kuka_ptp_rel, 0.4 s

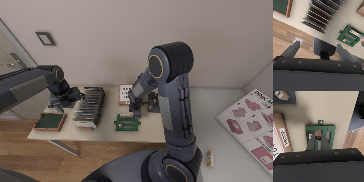R joints -29 40 -24 118 -10 28 123, 389 -148 95, -1 0 -100, -97 26 1, 16. L joints -23 22 -11 98 -17 66 20, 444 166 276, 0 0 -100, 0 -100 0, 110. Torso joints 526. Base. Camera 45 -25 776, 61 -22 -76, -34 -94 0

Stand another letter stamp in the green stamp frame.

R: PTP_REL {A1 -0.29, A2 7.08, A3 0.75, A4 -0.66, A5 3.36, A6 -5.83, A7 4.54}
R: GRIP(0.0)
L: PTP_REL {A1 0.00, A2 -0.05, A3 0.00, A4 0.06, A5 -0.01, A6 -0.03, A7 -0.01}
